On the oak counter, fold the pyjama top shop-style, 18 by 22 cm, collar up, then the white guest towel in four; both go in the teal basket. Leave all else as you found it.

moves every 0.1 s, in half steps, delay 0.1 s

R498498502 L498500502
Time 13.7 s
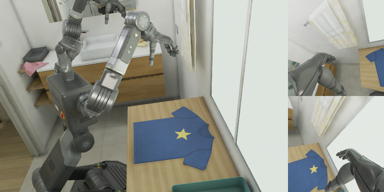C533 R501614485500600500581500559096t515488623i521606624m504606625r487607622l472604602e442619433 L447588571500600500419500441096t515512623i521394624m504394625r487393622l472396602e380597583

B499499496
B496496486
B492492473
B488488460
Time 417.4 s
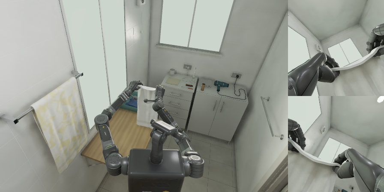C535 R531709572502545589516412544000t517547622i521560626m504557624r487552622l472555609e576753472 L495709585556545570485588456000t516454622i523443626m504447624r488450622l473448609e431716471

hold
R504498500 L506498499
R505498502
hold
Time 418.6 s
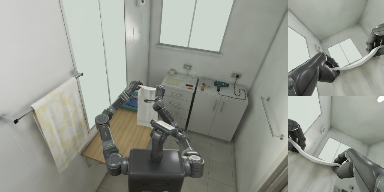C535 R531709572501545589516412544000t517547622i521560626m504557624r487552622l472555609e576752472 L496709585556545570485588456000t516454622i523443626m504447624r488450622l473448609e432716471

hold
hold
hold
L503496496
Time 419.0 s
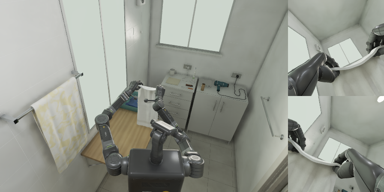C535 R531709572501545589516412544000t517547622i521560626m504557624r487552622l472555609e576752472 L496709585556545570484588456000t516454622i523443626m504447624r488450622l473448609e432716471

hold
hold
hold
hold
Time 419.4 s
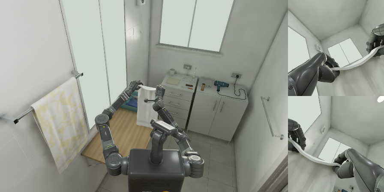C535 R531709572501545589516412544000t517547622i521560626m504557624r487552622l472555609e576752472 L496709585556545570485588456000t516454622i523443626m504447624r488450622l473448609e432716471

hold
hold
hold
hold
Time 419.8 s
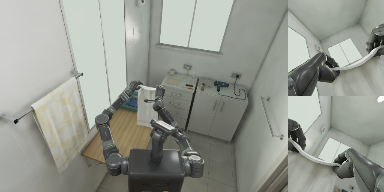C535 R531709572501545589516412544000t517547622i521560626m504557624r487552622l472555609e576752472 L496709585556545570485588456000t516454622i523443626m504447624r488450622l473448609e432716471

hold
hold
hold
hold
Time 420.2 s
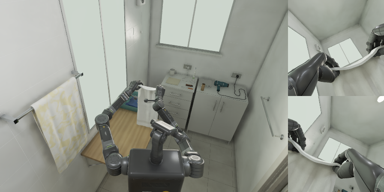C535 R531709572501545589516412544000t517547622i521560626m504557624r487552622l472555609e576752472 L496709585556545570484588456000t516454622i523443626m504447624r488450622l473448609e432716471

hold
hold
hold
hold
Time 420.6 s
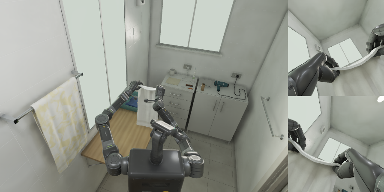C535 R531709572501545589516412544000t517547622i521560626m504557624r487552622l472555609e576752472 L496709585556545570485588456000t516454622i523443626m504447624r488450622l473448609e432716471

R502508490 L501508488
R500518482498498501500 L502518481498500501500
R500526478 L500526478
R499524476496500502500 L499526476498500501500
